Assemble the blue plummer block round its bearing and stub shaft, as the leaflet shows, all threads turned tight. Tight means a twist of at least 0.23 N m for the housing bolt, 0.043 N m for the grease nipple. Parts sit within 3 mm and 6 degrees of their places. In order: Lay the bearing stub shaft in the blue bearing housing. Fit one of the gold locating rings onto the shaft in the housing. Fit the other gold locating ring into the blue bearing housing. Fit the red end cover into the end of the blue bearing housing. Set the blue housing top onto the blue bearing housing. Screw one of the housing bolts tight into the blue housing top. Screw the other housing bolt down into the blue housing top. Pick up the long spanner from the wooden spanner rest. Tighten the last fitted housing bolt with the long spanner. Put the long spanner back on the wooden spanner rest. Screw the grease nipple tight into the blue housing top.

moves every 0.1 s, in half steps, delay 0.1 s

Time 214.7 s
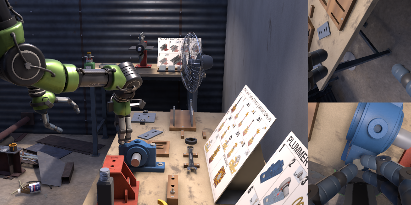C515 R469608528501600499552498415004t500489645i512510646m488510647e417531456 L414603561564570531439571464080t500550645i512452646m488452646e314517525

R497496497501330504500
R497496495499330504500
R495496495497330503500
R498496493498332501500
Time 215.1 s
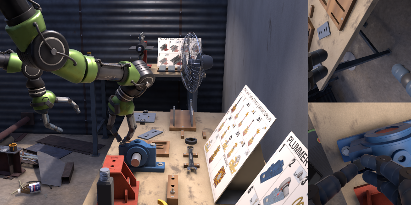C515 R470608528501600501599499488004t500489645i512510646m488510647e428524468 L414603561564571531439571464080t500550645i512452646m488452646e314517525

R498496493498332501500
R500496492498332501500
R500496494496330499500
R501496494497330497500
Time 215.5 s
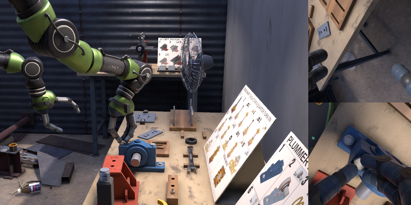C515 R469608527500600502572499569004t500489645i512510646m488510647e431518477 L414603561564571531439571464080t500550645i512452646m488452646e314517525

R501498494497330497500
R503498495497330497500
R503498497497330497500
R505498497499330496500
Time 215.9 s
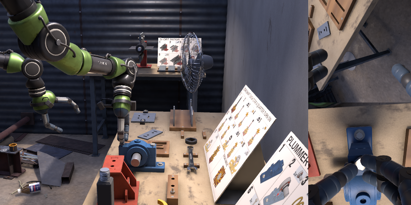C515 R470608527498600502491498600004t500489645i512510646m488510647e423522477 L414603561564571531439571464080t500550645i512452646m488452646e314517525

R504496499499328496500
R504496499501328494500
R502496499501328494500
R502496499503332495500
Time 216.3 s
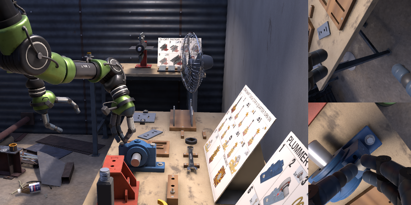C515 R470608527497600500416497555004t500489645i512510646m488510647e414529466 L414603561564571531439571464080t500550645i512452646m488452646e314517525

R502496500503342495500
R503498503503354495500
R503504503505392495500
R504512501
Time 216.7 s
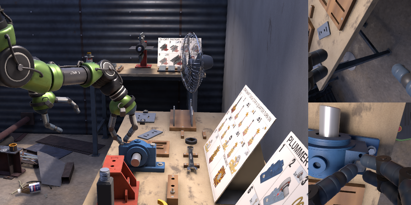C515 R470608527497600498404497473004t500489645i512510646m488510647e407533453 L414603561564570531439571464080t500550645i512452646m488452646e314517525

R504514501
R502514499503494497500
R500512498500532498500
R501506496500574498500m500498500
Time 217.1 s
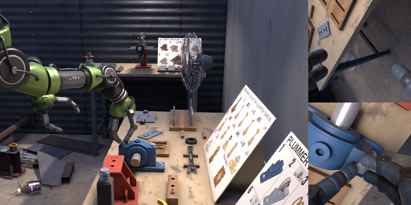C515 R470610528499600500415499447005t500489645i512510646m488511647e406534451 L414603561564570531439571464080t500550645i512452646m488452646e314517525

R500506494498614500500
R501504494498642500500
R501504494499658498500
R501504494497666497500
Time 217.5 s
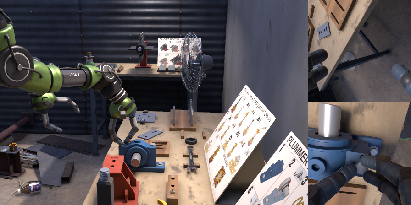C515 R470610528498600500400498491005t500488646i512510646m488511647e408533456 L414603561564570531439571464080t500550645i512452646m488452646e314517525

R500504494497670497500m500497499
R500502494497670497500t500502500i500500501
R500502494494672499500
R500502494494672499500
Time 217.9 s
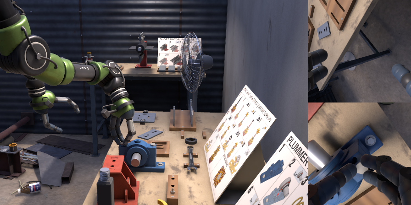C515 R470610527498600502429497571006t500488646i512510646m488511647e416527469 L414603561564570531439571464080t500550645i512452646m488452646e314517525

R497502495494672500500
R497504495496670501500t500502499m500497499
R497504495496670501500i500501500m500496499
R499504496496670501500t500503499
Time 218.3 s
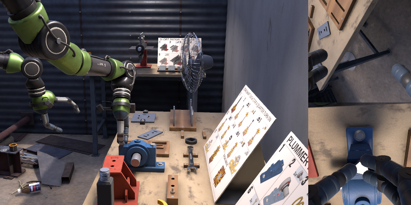C515 R469610527500600502512498599005t500488646i512509647m488511647e426519479 L414603561564570531440571464080t500550645i512452646m488452646e314517525

R499502496498672501500
R499502498498672501500
R499502498498672501500t500504499
R499504498500670502500
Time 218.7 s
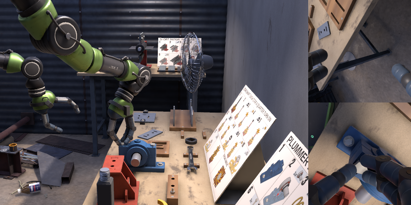C515 R469610528501600501585499553005t500487646i512509646m488510647e432517478 L414603561564570531439571464080t500550645i512452646m488452646e314517525

R500502498500670502500
R500502498501672502500t500505499m500498499
R500502498501672502500
R500504498501672502500t500506498i500502501
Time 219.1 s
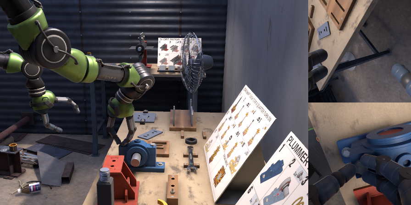C515 R469610528501600499595499467006t500487646i512510646m488509647e427525466 L414603561564570531439571464080t500550645i512452646m488452646e314517525

R502504499502670500500m500498499
R504502499502668500500t500509497
R510502500503662497500t500511496i500499501m500501500
R517502504503652497500t500513496m500502501
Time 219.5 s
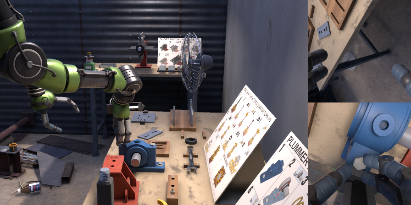C515 R468610527499600498535499406011t500483648i512513647m488508646e415532454 L413603561564570531440571464080t500550645i512452646m488452646e314517525

R526504504501640494500t500515495i500496501
R532500502504612493500t500515494i500497500
R538496497502574492500t500514494i500498500
R542478490t500513494
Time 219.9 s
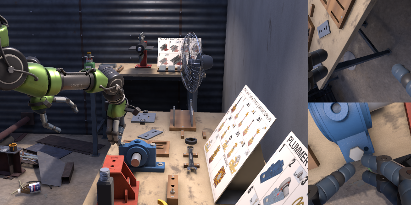C515 R465610529496600499463497407006t500487647i512510647m488510647e407534450 L412603562564570531440571463080t500550645i512452646m488452646e314518525

R541448486
R541434484
R479520501502498509500t500498501i500499500 B500500501
Rt500492504
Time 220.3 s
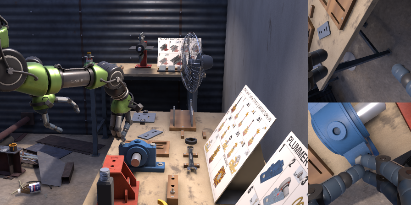C515 R470605528498600500448499415000t500498642i512510647m488510647e406534448 L414603561564570531439571464080t500550645i512452646m488452646e314518526

Rt500491504
R484514508500498500500t500494502
Rt500494502
R499502498t500496501i500503500m500502500
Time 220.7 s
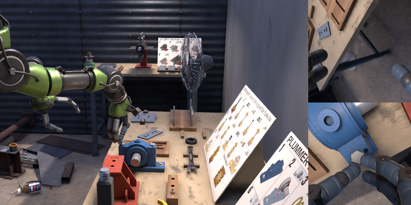C515 R466609529495600500450498413002t500491645i512509646m488510647e407534449 L414603561564570531440571464080t500550645i512452646m488452646e314517525

R507486496500500498500t500497500i500503500
R514470493501500496500i500503500m500502500
R518460492500500492500
R518460492498500491500i500501500
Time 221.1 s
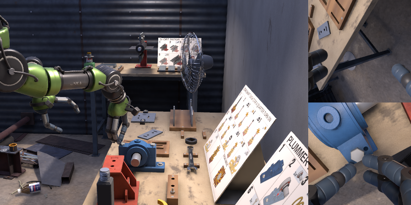C515 R466608529496600500451498413008t500487645i512512647m488511647e406534449 L414603561564571531439571464080t500550645i512452646m488452646e313517525

R512472495i500499500
hold
hold
hold
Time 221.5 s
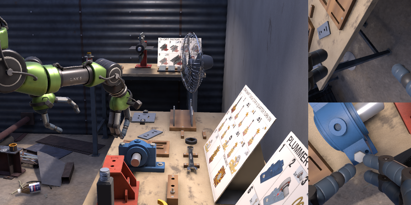C515 R469604529500600499451499413009t500487645i512512647m488512647e406534448 L414603561564570531440571464080t500550645i512452646m488452646e314517525

hold
hold
R506494500500484500500t500493500i500507500m500507500
R514490501500464500500t500490500i500510500m500510500
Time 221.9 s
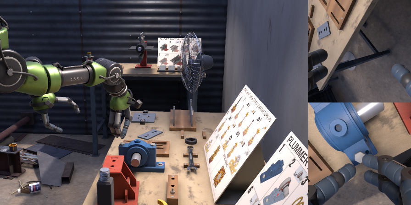C515 R469603529500600499451499413008t500487645i512512647m488512647e406534448 L414603561564571531439571464080t500550645i512452646m488452646e314517525

R528484505500434500500
R539478508500408500500
R549472510502384500500
R557466512502368500500
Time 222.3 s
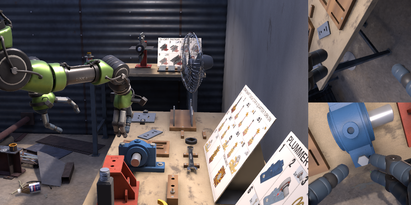C515 R472602529500600498475498403027t500477645i512521647m488521647e409534451 L414603561564570531440571464080t500550645i512452646m488452646e314517525

R560464515504358501500
R562462516504354501500
R562462516502352500500
R563460514502352500500
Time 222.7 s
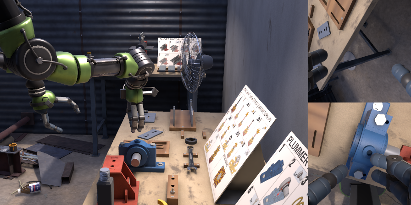C515 R481597531501600499545498411028t500477645i512522647m488522647e424528460 L414603561564571532439571464080t500550645i512452646m488452646e313517525

R559460513503352495500
R557460510505352489500
R555460510506354483500
R555460512505354481500
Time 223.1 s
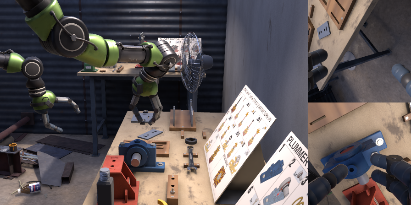C515 R491592533504600502595497469028t500477645i512522647m488522647e441515473 L414603561563571531439571464080t500550645i512452646m488452646e313517525

R555462512499354479500
R555462512495354478500
R557462512491354479500
R557462512486354480500
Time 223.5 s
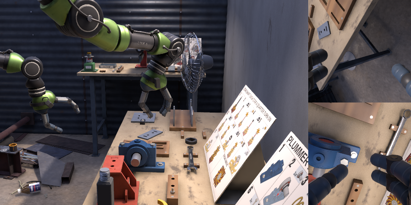C515 R500586535511599510589486544028t500477645i512522647m488522647e448505482 L414603561564570532439571464080t500550645i512452646m488452646e313517525

R559462513482354481500
R559462511480354483500
R559462511480354483500
R561462511479354486500
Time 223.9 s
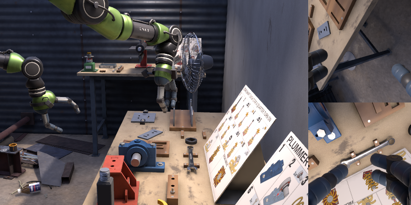C515 R510581537512599512531485594028t500477645i512522647m488522647e450497489 L414603561564571531439571464080t500550645i512452646m488452646e313517525

R561464511478352490500
R561464511477352494500
R563464512478352499500
R563464512479356501500
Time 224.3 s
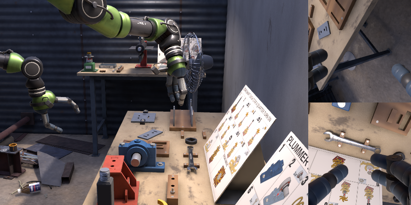C515 R519575539507599509456495589028t500477645i512522647m488522647e448498490 L414603561564571531439571464080t500550645i512452646m488452646e313517525

R559466511483364502500
R551470511487378501500
R540476506494402500500
R528482505496428499500
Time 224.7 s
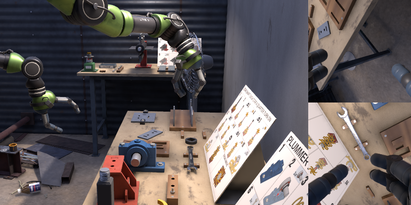C515 R528570541500600502407500537028t500477645i512522647m488522647e449499488 L414603561564571531439571464080t500550645i512452646m488452646e313517525

R516488502500456500500
R508494500500478498500
hold
hold
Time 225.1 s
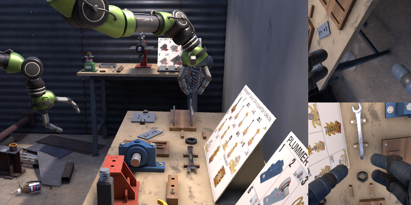C515 R531568542500600500400500506028t500477645i512522647m488522647e450500485 L414603561564571531439571464080t500550645i512452646m488452646e313517525

hold
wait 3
R494498499
hold
hold
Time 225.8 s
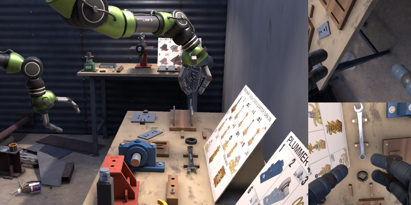C515 R532568542501600500400501505028t500477645i512522647m488522647e450500485 L414603561564571531439571464080t500550645i512452646m488452646e313517525

hold
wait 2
R499502498e504502501 L499504498e502506500
R499512498e504512501 L499514498e502516500
R499524498e504524501 L499526498e502530500
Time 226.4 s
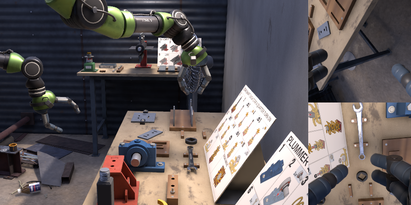C515 R531568542501600500400501505028t500477645i512522647m488522647e450501485 L414603561564571531439571464080t500550645i512452646m488452646e313517525

R499538498e502538500 L498540500e502542500
R499552498e504546501 L498552500e502552500
R499564498e504550501 L498564500e504558501
R499566498e504552501 L499566498e504560501
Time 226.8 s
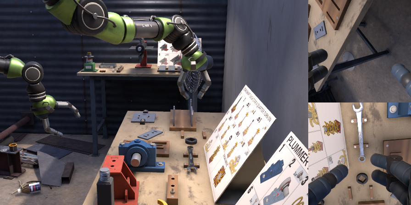C515 R531574542501600500400501505028t500477645i512522647m488522647e450506485 L414608561563571531439571464080t500550645i512452646m488452646e314523525

R499562498e504554501 L499562498e503560503
R499556498e502554500 L499558498e502560500
R499556498e502554500 L499556498e502558500
R497554497e502554500 L499554498e502558500
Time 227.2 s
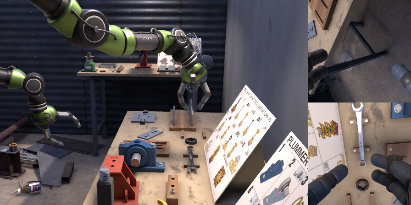C515 R531584542501600500400501505028t500477645i512522647m488522647e450514485 L414618561564571531439571464080t500550645i512452646m488452646e314532525

R497552497e502554500 L499552498e502556500
R499550498e502554500 L500552498e500556500
R499554498e502554500 L500554500e502558500
R499554498e502554500 L498554500e500558500
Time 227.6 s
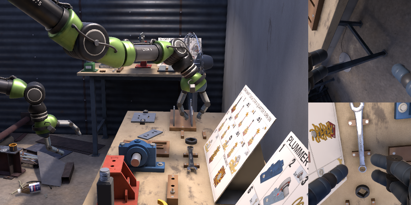C515 R531592542501600500400501505028t500477645i512522647m488522647e450523485 L414627561564571531439571464080t500550645i512452646m488452646e314540525

R499552498e502554500 L498554500e500558500
R499554498e502554500 L499556498e500558500
R499552498e502554500 L499554498e500558500
R499554498e502554500 L499556498e500558500
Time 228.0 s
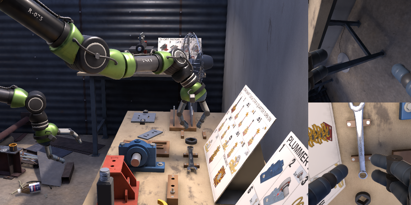C515 R531601542501600500400501505028t500477645i512522647m488522647e450531485 L414635561564571532439571464080t500550645i512452646m488452646e314549525

R499554498e502554500 L499554498e500558500
R499554498e502554500 L499554498e500558500
R499556498e502554500 L499556498e500558500
R499554498e502554500 L498556500e500558500
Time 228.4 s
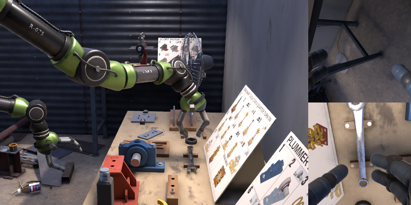C515 R531609542501600500400501505028t500477645i512522647m488522647e450540485 L414644561564571531439571464080t500550645i512452646m488452646e314557525

R499554498e502554500 L498556500e502558500
R498554500e502554500 L500554500e502558500
R498552500e502556500 L500552498e500558500
R498544500e500558500 L499544498e498556500
